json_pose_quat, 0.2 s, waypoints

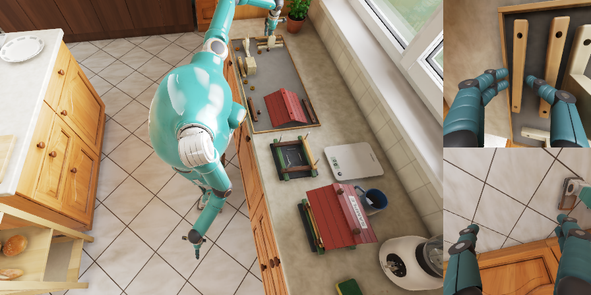R 2 -435 414, 1 1 -100, 0 100 1, 126, tips 0 -75 146, 12 74 147, -12 74 147. L 328 740 927, -3 21 -98, 14 -97 -21, 28, tips 0 23 145, 12 -23 146, -12 -22 147. Base. Camera 149 -631 1866, -4 50 -86, 100 8 0
{"right": {"position": [0.002, -0.435, 0.414], "rotation": [0.003, 0.002, 1.000, 0.003], "gripper": 0.126, "thumb": [0.000, -0.075, 0.146], "index": [0.012, 0.074, 0.147], "middle": [-0.012, 0.074, 0.147]}, "left": {"position": [0.328, 0.740, 0.927], "rotation": [0.105, -0.992, -0.074, 0.007], "gripper": 0.028, "thumb": [0.000, 0.023, 0.145], "index": [0.012, -0.023, 0.146], "middle": [-0.012, -0.022, 0.147]}, "base": [0.000, 0.000, 0.000]}

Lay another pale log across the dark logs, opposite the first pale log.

{"left": {"position": [0.328, 0.740, 0.926], "gripper": 0.020, "thumb": [0.000, 0.019, 0.145], "index": [0.012, -0.019, 0.146], "middle": [-0.012, -0.017, 0.147]}}
